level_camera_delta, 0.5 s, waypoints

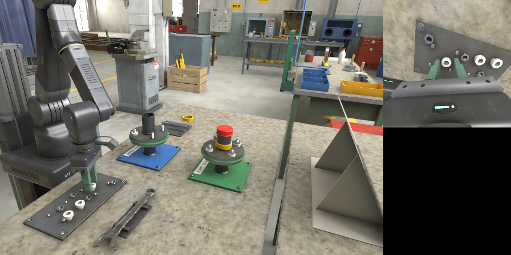R -301 489 665, 0 100 0, -2 0 -100, 35. Base. Camera 523, 1 40 92, 100 -3 0

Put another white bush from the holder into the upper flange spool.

R500500500500502500466 B500499500
